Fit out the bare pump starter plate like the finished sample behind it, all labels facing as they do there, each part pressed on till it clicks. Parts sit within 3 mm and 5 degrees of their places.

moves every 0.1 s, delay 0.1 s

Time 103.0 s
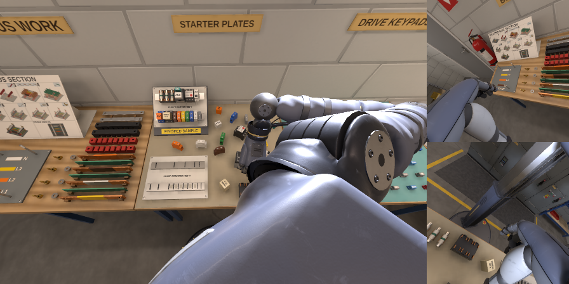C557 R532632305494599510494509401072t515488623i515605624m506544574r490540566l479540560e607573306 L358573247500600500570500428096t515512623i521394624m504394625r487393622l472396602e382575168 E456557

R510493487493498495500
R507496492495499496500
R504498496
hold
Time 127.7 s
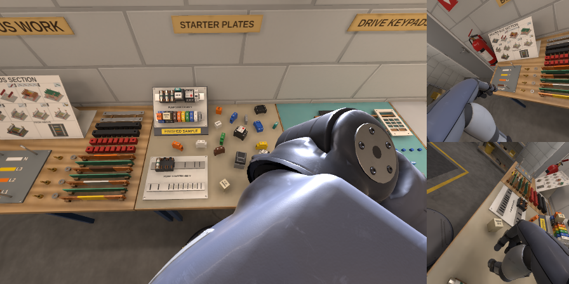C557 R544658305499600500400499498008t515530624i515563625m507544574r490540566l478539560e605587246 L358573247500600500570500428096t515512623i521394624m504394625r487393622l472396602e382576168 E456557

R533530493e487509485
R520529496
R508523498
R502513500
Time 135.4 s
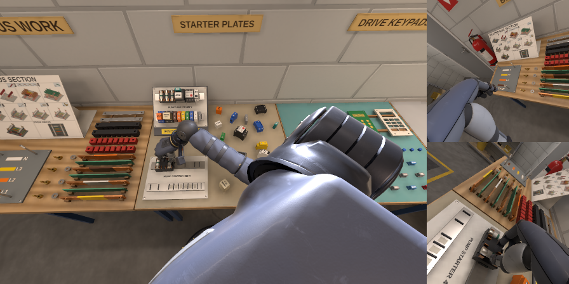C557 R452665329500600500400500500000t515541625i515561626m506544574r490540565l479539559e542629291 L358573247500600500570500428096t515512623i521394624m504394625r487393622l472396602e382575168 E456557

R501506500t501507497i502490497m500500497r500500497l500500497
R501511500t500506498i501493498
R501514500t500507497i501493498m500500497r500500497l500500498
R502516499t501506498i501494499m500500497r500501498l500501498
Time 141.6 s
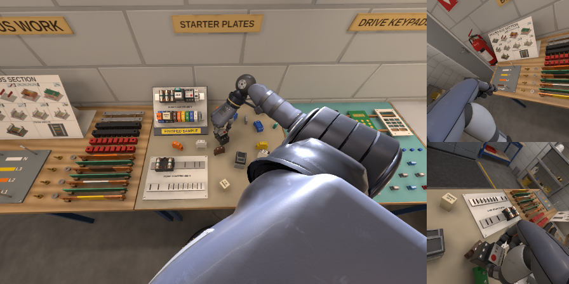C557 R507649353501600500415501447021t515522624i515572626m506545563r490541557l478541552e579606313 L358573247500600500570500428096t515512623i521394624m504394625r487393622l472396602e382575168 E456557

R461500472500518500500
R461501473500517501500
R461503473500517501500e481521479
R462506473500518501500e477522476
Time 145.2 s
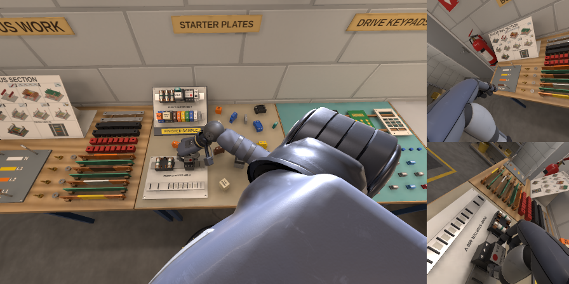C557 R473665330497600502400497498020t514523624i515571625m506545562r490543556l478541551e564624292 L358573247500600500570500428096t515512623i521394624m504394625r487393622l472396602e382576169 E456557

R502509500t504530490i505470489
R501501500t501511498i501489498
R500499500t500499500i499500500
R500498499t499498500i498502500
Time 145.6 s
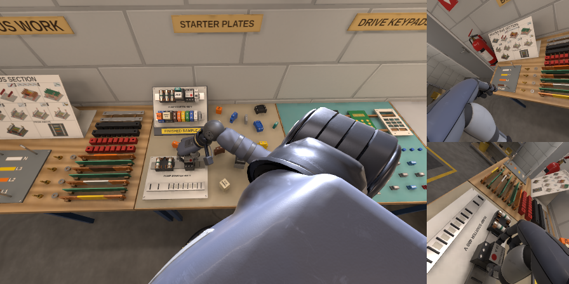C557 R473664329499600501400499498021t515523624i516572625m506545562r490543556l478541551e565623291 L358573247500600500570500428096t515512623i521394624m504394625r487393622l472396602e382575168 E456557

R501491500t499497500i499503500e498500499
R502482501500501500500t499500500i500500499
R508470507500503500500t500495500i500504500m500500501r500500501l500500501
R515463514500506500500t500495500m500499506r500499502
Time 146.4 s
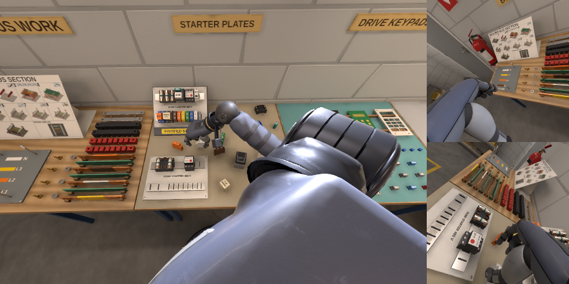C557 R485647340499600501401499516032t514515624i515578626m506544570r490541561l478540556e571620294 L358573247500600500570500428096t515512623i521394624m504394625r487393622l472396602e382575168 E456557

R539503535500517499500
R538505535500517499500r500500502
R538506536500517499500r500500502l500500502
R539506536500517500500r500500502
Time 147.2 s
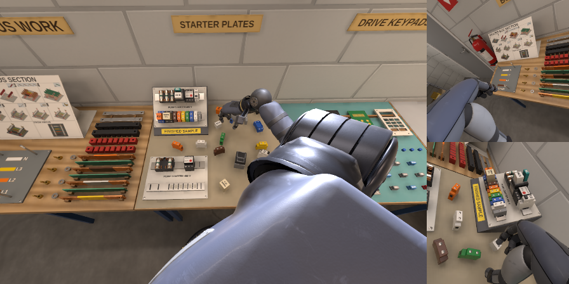C557 R518651370500600501421499561031t514515624i515578626m506543574r490541565l478539559e579617290 L358573247500600500570500428096t515512623i521394624m504394625r487393622l472396602e382576168 E456557

R538506536500516500500
R539506535501516500500
R539505535501517499500
R539505536500517499500
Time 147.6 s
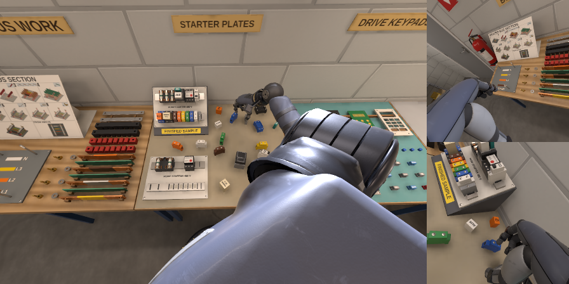C557 R535653385499600500438499578031t514515624i515578626m506543574r490540566l479539560e579616293 L358573247500600500570500428096t515512623i521394624m504394625r487393622l472396602e382575168 E456557

R538505536500517500500
R538506536500517500500
R538508535500517499500
R538511534501516499500
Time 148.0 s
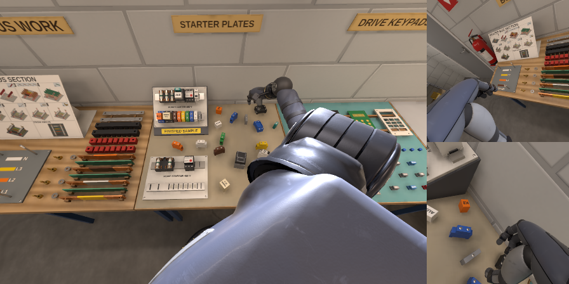C557 R551656401499600500459500591031t514515624i515578626m506543574r490540566l479539560e577614301 L358573247500600500570500428096t515512623i521394624m504394625r487393622l472396602e382575168 E456557

R534515531501515499500
R529519526500513500500
R519520517500509499500
R509519509
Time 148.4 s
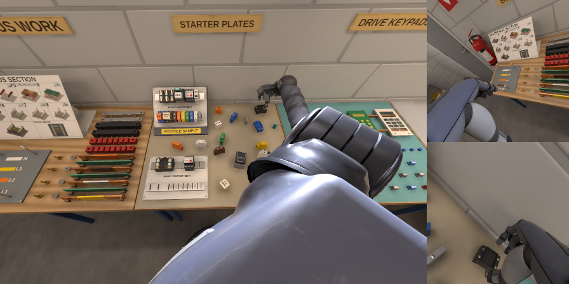C557 R565662413499600499479500598031t514515624i515578626m506543574r490540566l479539560e574611310 L358573247500600500570500428096t515512623i521394624m504394625r487393622l472396602e382575168 E456557

R503512503501501499500
hold
hold
R499500499500500500500
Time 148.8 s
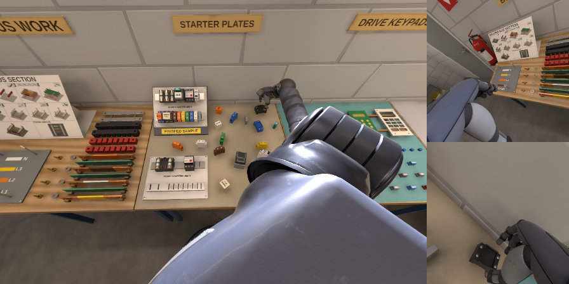C557 R566667414500600500481500598031t514515624i515578626m506543574r490540566l479539560e572611312 L358573247500600500570500428096t515512623i521394624m504394625r487393622l472396602e382575168 E456557

R499502500
R499510500
R499518500t500504500i500495500
R499517500t500505500i500494500
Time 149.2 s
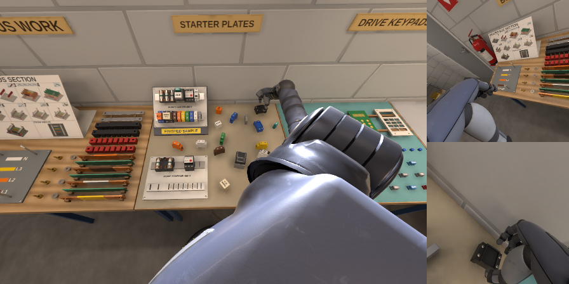C557 R566669414500600500481500598031t514515624i515578626m506543574r490540566l479539560e572611312 L358573247500600500570500428096t515512623i521394624m504394625r487393622l472396602e382575168 E456557

R500510500
R500505500t500504500i500494500
R500503500t500504500i500494500
Ri500499499
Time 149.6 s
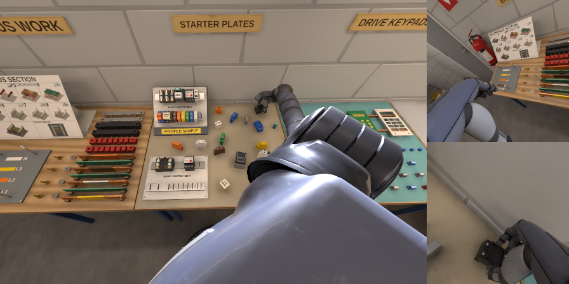C557 R566673414500600500481500598023t515520624i515572626m506543574r490540566l479539560e570612313 L358573247500600500570500428096t515512623i521394624m504394625r487393622l472396602e382575168 E456557

Rt501503500i501495499
Rt501510498i501488497m500500498r500501498l500500498
Rt501516497i502482496m500500497r500500497
R500500499i502482496m500500497r500500497l501500497
R500495498t502517497i503482496m500500497r500500497
R497488496500499500500t502517496m500500497r500500497l501501497
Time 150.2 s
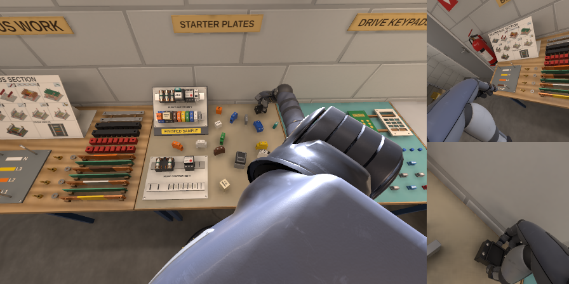C557 R566673414500600500481500598021t515521624i515570625m506543571r490540563l479539557e570612313 L358573247500600500570500428096t515512623i521394624m504394625r487393622l472396602e382575168 E456557

R487477489500496500500m500500497r500500497
R476470479500492500500m500500497r500500497l500500498
R468473470500489500500m500500497r500500497l500500498e507509474
R463481465500487501500
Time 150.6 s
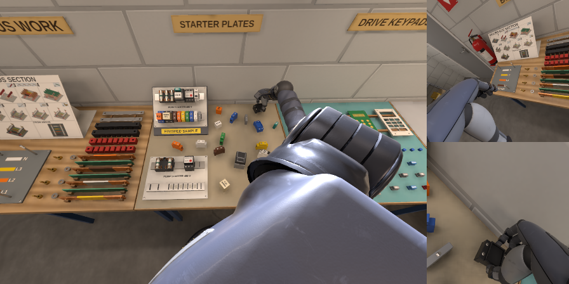C557 R561665409500600500475500597021t515521624i516570626m507543568r490540560l479540554e573613307 L358573247500600500570500428096t515512623i521394624m504394625r487393622l472396602e382575167 E456557

R461489463499486501500m500500497r500501498l500501498
R460493463499486500500
R460495463500486500500
R460495463500486501500m500501499r499501499l500501499
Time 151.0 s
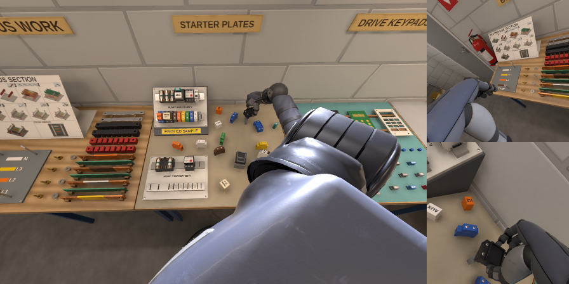C557 R545660395500600500457500590021t515521624i516570626m507544564r491541557l479540552e575617297 L358573247500600500570500428096t515512623i521394624m504394625r487393622l472396602e382576168 E456557

R460495463499487501500
R460495463499487501500
R460495463500486500500r500501499
R460495463500486500500e496505488
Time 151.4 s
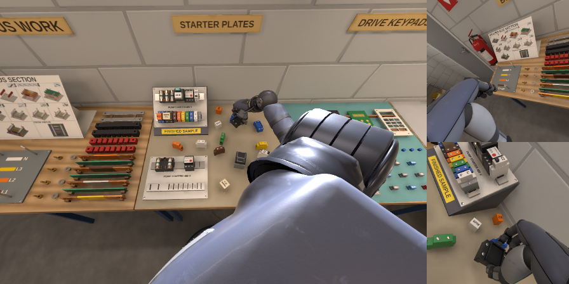C557 R528658379500600500441500580022t515521624i516570626m507544563r490542557l478541551e576619289 L358573247500600500570500428096t515512623i521394624m504394625r487393622l472396602e382576168 E456557

R461495464499486500500
R461495464499487501500
R461495464500487501500
R460495463500486500500
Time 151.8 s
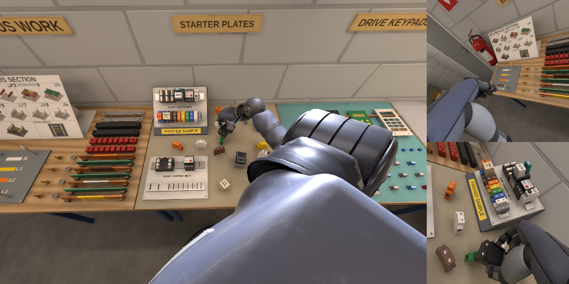C557 R511655363500600500426500567022t515521624i516570626m507544563r490542556l478541551e574621284 L358573247500600500570500428096t515512623i521394624m504394625r487393622l472396602e382575168 E456557

R460495463500486500500
R461495463499487501500e488506497
R461495463499487501500e485507498
R461495464500486500500e484507500
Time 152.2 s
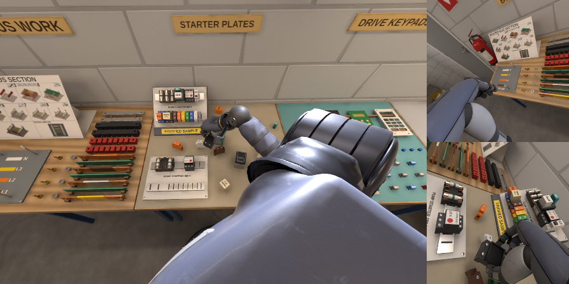C557 R494653347500600500414500551022t515521624i516570626m507544563r490542556l478541551e571623283 L358573247500600500570500428096t515512623i521394624m504394625r487393622l472396602e382575168 E456557

R460495464500486500500
R460495463500487500500
R461495463500487500500
R461495463499487500500
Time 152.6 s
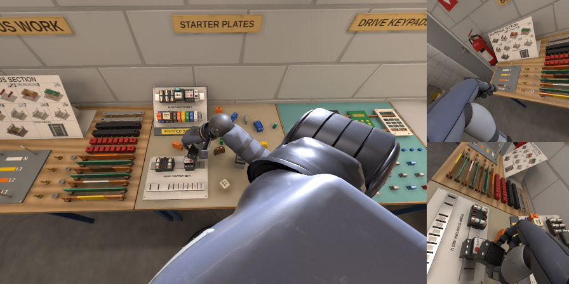C557 R477651332500600500405500533022t515521624i516570626m507544563r490542556l478541551e563626283 L358573247500600500570500428096t515512623i521394624m504394625r487393622l472396602e382576168 E456557

R461496464499486501500
R461500464500486501500e472507499
R462507464500487500500e472506495
R464515466500488500500e479503503
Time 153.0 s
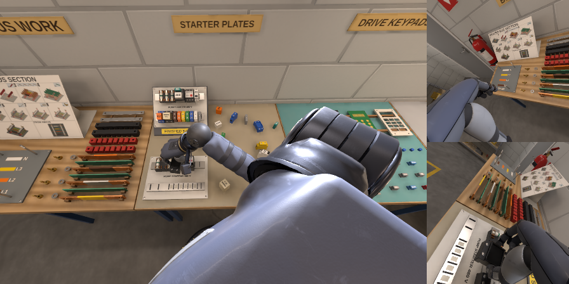C557 R461650316500600500401500513022t515521624i516570626m507544563r490542556l478541551e552628284 L358573247500600500570500428096t515512623i521394624m504394625r487393622l472396602e382575168 E456557

R472525473500490501500e491500509
R481533482499493501500e496500504
R491532491
R497524497
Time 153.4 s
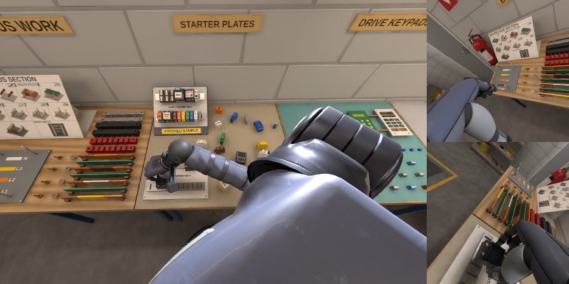C557 R448660305500600500400500498022t515521624i516570626m507544563r490542556l478541551e546629286 L358573247500600500570500428096t515512623i521394624m504394625r487393622l472396602e382575168 E456557

R500513499
Rt503517496r500501500
hold
hold
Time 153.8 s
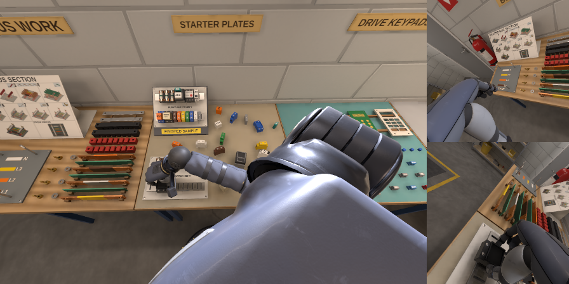C557 R447667304500600500400500498022t515521624i516570626m507544563r490542556l478541551e546629285 L358573247500600500570500428096t515512623i521394624m504394625r487393622l472396602e382575168 E456557

hold
hold
R500503501501499500500
R499506501502498500500
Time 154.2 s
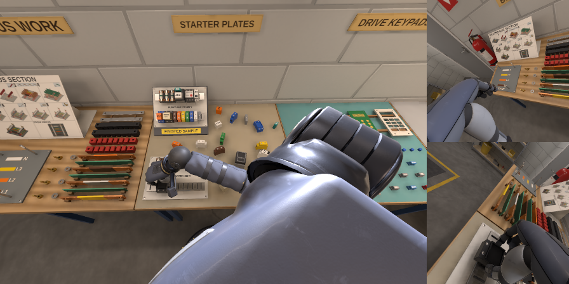C557 R447667304500600500400500498022t516521624i516570626m507544563r490543556l478541551e547629284 L358573247500600500570500428096t515512623i521394624m504394625r487393622l472396602e382576168 E456557

R499508501
R500508501501500500500
R501509501
R501508500
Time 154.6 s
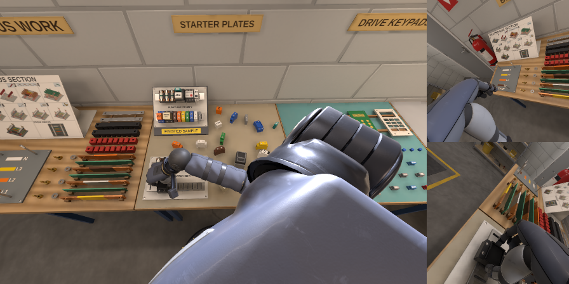C557 R447670304500600502400500496022t516521624i516570626m507544563r490543556l478541551e547629285 L358573247500600500570500428096t515512623i521394624m504394625r487393622l472396602e382576168 E456557

R501505500
Rt500517496
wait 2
R501506500t501526493i503474492
R501509500t502533489i504468488
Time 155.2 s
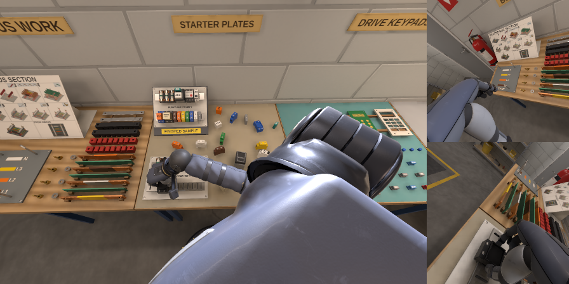C557 R447671304499600502400499496022t516521624i516570625m507544563r490543556l478541551e547629285 L358573247500600500570500428096t515512623i521394624m504394625r487393622l472396602e382576168 E456557

R502512501
R503515500t503534489i503467487
R503515497
hold
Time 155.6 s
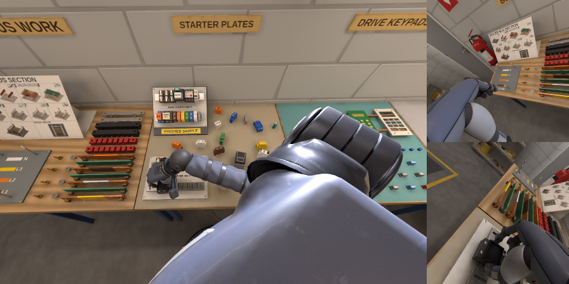C557 R446672305498600502400498497021t519521624i521569626m507544563r490543556l478541551e546629285 L358573247500600500570500428096t515512623i521394624m504394625r487393622l472396602e382576168 E456557

hold
hold
R503518502t504536487i507465485
R503521502t504538486i507463484
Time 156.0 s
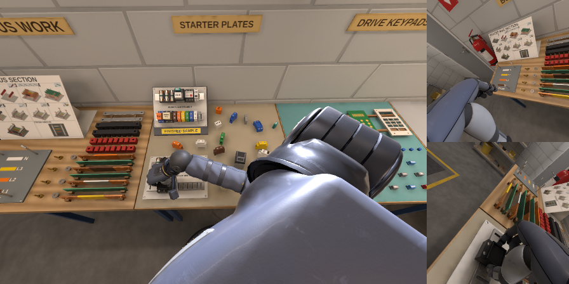C557 R446672305498600502400498497021t515521624i514569625m507544563r490543556l478541551e547629285 L358573247500600500570500428096t515512623i521394624m504394625r487393622l472396602e382576168 E456557

R503521501i507463484
Rt504539486
R504520502
hold
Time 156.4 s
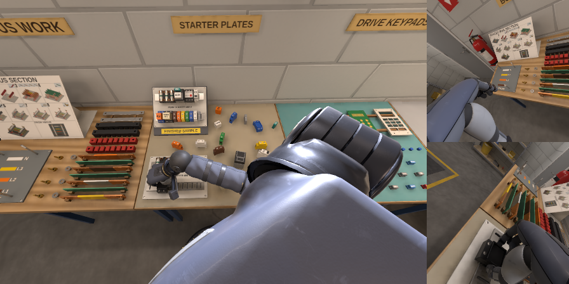C557 R446672305498600503400498497021t515521624i515569625m507544563r490543556l478541551e546629286 L358573247500600500570500428096t515512623i521394624m504394625r487393622l472396602e381576169 E456557

R503518502t503530491i505471490
R502509502t500511498i501490498
R502500501t500499500i499500500
R501498501t500498500i499501500
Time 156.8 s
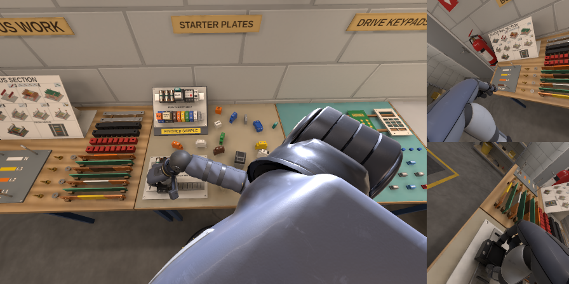C557 R446672305499600502400499497021t516521624i516569625m507544563r490543556l478541551e546629286 L358573247500600500570500428096t515512623i521394624m504394625r487393622l472396602e381576169 E456557

R501497501t500497500i500502500
R501490501t499496500i500503500
R503482501t499496500i500505500m500499503r500499502l500499501
R509470506500503500500t499489500i500513500m500500506r500497504l500499503
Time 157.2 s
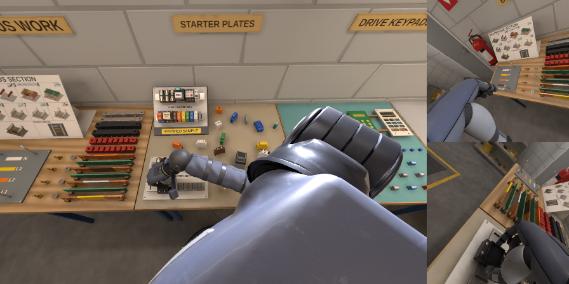C557 R447670304500600502400500496027t516517624i515573625m507544563r490543556l478541551e547629285 L358573247500600500570500428096t515512623i521394624m504394625r487393622l472396602e382575168 E456557

R516462512500506500500t499489500i500514500m500500506r500498506l501497504
R526466520500509500500t500492500m500500506r500499504l501499505e516497502
R535477525499512500500m500500505e524496499
R541487529499514499500m500500504r500500502l500500503e530494497
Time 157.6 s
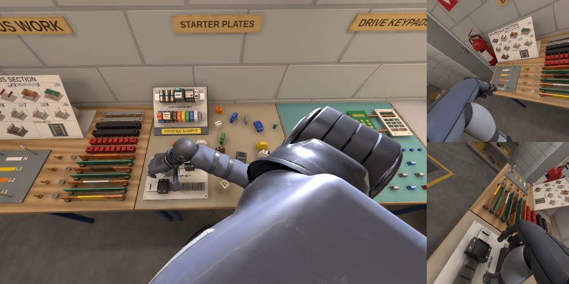C557 R454656309500600502400499504044t515506624i515587625m507544570r490541562l479539555e551628287 L358573247500600500570500428096t515512623i521394624m504394625r487393622l472396602e382575168 E456557

R543494530500514499500r500500502e532492496
R543499531500514500500r500500502l500500502e533490493
R543502531500514500500r500500502e532490492
R543503531500515500500r500500502
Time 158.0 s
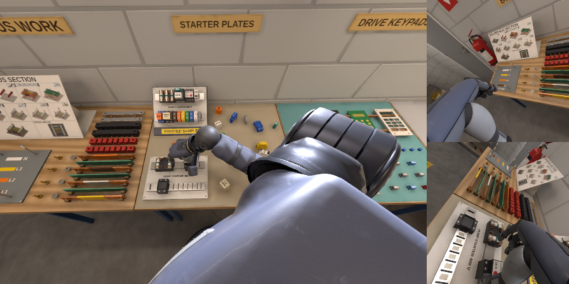C557 R471653322500600501403500525046t515505624i515588625m507544574r490541564l479539558e564625285 L358573247500600500570500428096t515512623i521394624m504394625r487393622l472396602e382576168 E456557

R543503531500515500500m500500501
R543503531500515500500
R543503531500514499500
R542503531500514499500e516491491
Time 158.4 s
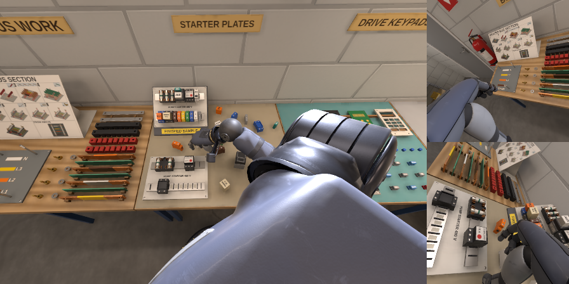C557 R490654335500600501411499545046t515505624i515588625m507544574r490541566l479539559e576620281 L358573247500600500570500428096t515512623i521394624m504394625r487393622l472396602e382575168 E456557

R542503531500515500500e513493491
R543503530500515500500e512493492
R543502531500514500500e510494495
R543502531500514499500e508494497
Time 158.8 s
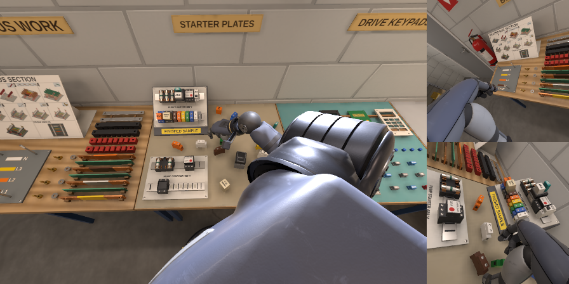C557 R508655348500600500422500563046t515505624i515588625m506544575r490541566l479539559e583617278 L358573247500600500570500428096t515512623i521394624m504394625r487393622l472396602e382575168 E456557

R543503531500515499500
R543503531500515500500
R542503531500515500500
R542502531501514500500
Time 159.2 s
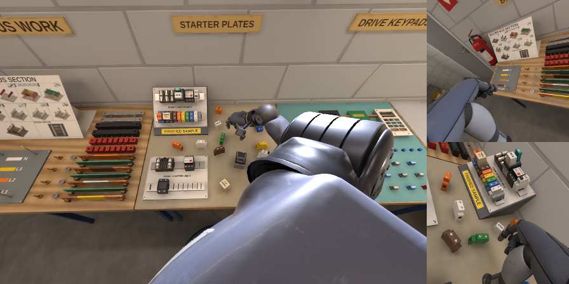C557 R526656361500600500438500578046t515505624i515588625m506544575r490541566l479539559e586614277 L358573247500600500570500428096t515512623i521394624m504394625r487393622l472396602e382576168 E456557

R542503531501514500500
R543505530500515499500
R542507530500515499500
R538512528500513500500
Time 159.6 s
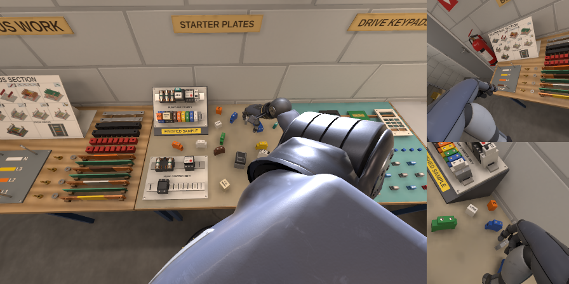C557 R544657374500600500456500590046t515505624i515588625m506544575r490541566l479539559e587613280 L358573247500600500570500428096t515512623i521394624m504394625r487393622l472396602e382576168 E456557

R532517523500511500500
R521519516501507499500
R512518508501504499500
R504511502
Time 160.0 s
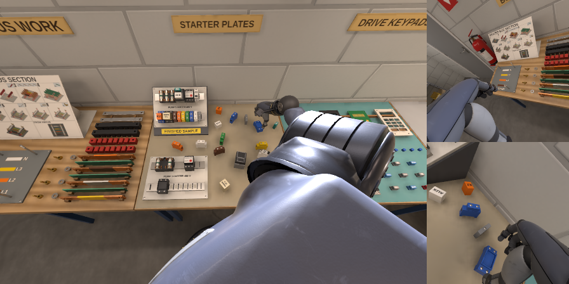C557 R558664384500600500471500596046t515505624i515588625m506544575r490541566l479539559e585614284 L358573247500600500570500428096t515512623i521394624m504394625r487393622l472396602e382576167 E456557

hold
hold
R500500500
R500502500
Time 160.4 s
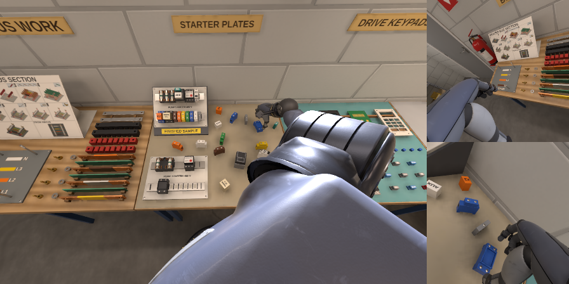C557 R559666385500600500472500596046t515505624i515588625m506544575r490541566l479539559e585614285 L358573247500600500570500428096t515512623i521394624m504394625r487393622l472396602e382576168 E456557

R500507500
R500513500499500500500
R500515500
R500513500t500506500i500495500
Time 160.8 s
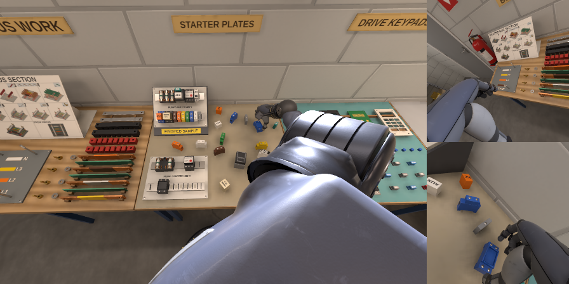C557 R559669385500600500472500596046t515505624i515588625m506544575r490541566l479539559e584615285 L358573247500600500570500428096t515512623i521394624m504394625r487393622l472396602e382576168 E456557

R500510500i500494500
R500508500t500506500
R500505500t500505500i500495500
R500503499i500495500
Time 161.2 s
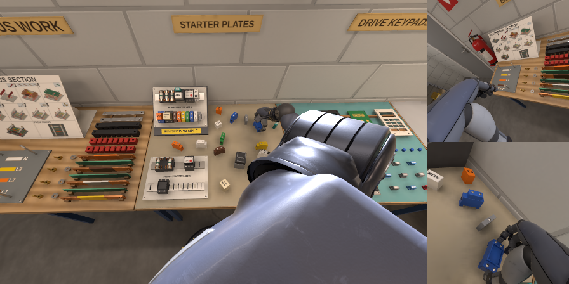C557 R559674385500600499472501596038t515510624i515583625m506544575r490541566l479539559e583616285 L358573247500600500570500428096t515512623i521394624m504394625r487393622l472396602e382576168 E456557

Rt500500501i500499500
Rt500506500i501493500m500500499r500500499
R500501500t501513499i502486499m500500497r500500497l500500497
Rt501518498i502482498l501500497
R500500500m500500497r500500497
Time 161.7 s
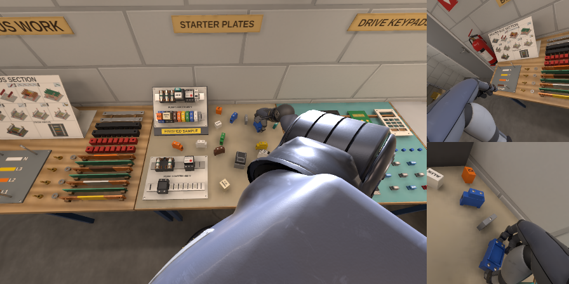C557 R559675385500600500472500596035t515512624i515581625m507544573r490541564l478539558e582616285 L358573247500600500570500428096t515512623i521394624m504394625r487393622l472396602e382576168 E456557

R499495499t501518497i501481497m500500497r500500497l501501498
R497488498500498500500i502481497m500500497l501501498
R490476493500493500500m500500497r500500497l500500498
R481468488500487500500m500500497r500500497l500500498
